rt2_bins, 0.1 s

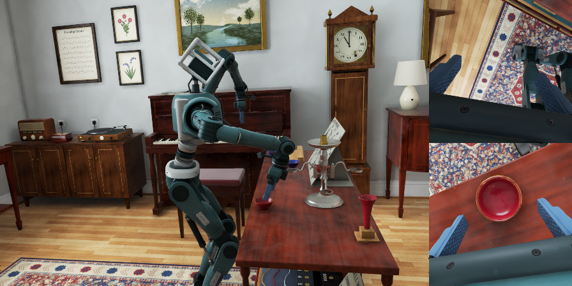R 301 -484 73, -31 14 -94, 39 92 1, 104. L 299 379 244, 0 -1 -100, -6 -100 1, 110. Base. Camera 50 -1879 592, 3 98 -21, 100 -4 -6

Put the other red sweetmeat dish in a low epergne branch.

0 124 130 120 128 128 128 14 128 128 128 128 128 128 0 128 128 128
